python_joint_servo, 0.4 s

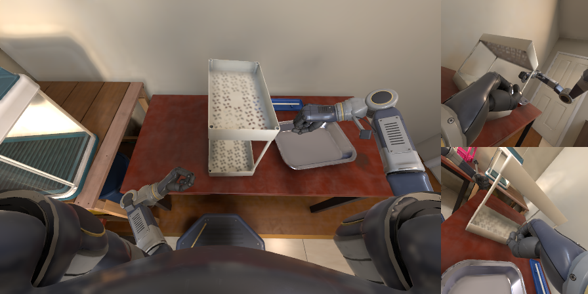R joints 70 59 -69 75 110 -88 -78, 467 -282 787, 7 33 -94, 20 92 34, 0, tips 34 65 102, 21 42 63, 6 40 64, -10 37 59, -22 37 54. L joints 54 -22 -11 92 92 -113 -41, 269 77 749, -19 -98 -7, -86 20 -47, 0, tips 35 -65 102, 20 -42 63, 5 -40 64, -10 -38 59, -22 -37 55. Torso joints 427. Base. Head 0 59. Camera 100 -1 1272, 51 0 -86, 1 -100 0
right.servo_j([1.223, 1.022, -1.207, 1.310, 1.919, -1.537, -1.358])
right.gripper.move(0.000)
right.move_thumb(0.034, 0.065, 0.102)
right.move_index(0.021, 0.042, 0.063)
right.move_middle(0.006, 0.040, 0.064)
right.move_ring(-0.010, 0.037, 0.059)
right.move_little(-0.022, 0.037, 0.054)
left.servo_j([0.941, -0.379, -0.200, 1.611, 1.614, -1.964, -0.709])
left.gripper.move(0.000)
left.move_thumb(0.035, -0.065, 0.102)
left.move_index(0.020, -0.042, 0.063)
left.move_middle(0.005, -0.040, 0.064)
left.move_ring(-0.010, -0.038, 0.059)
left.move_little(-0.022, -0.037, 0.055)
torso.move(0.427)
base.move(0.000, 0.000, 0.000)
head.move(0.007, 1.030)

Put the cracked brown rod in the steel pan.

right.servo_j([1.223, 1.029, -1.203, 1.314, 1.925, -1.541, -1.349])
right.move_thumb(0.034, 0.066, 0.101)
right.move_little(-0.022, 0.038, 0.055)
left.servo_j([0.573, -0.334, 0.016, 1.647, 1.625, -2.008, -0.894])
left.move_thumb(0.035, -0.066, 0.102)
left.move_index(0.021, -0.042, 0.064)
head.move(0.009, 1.029)
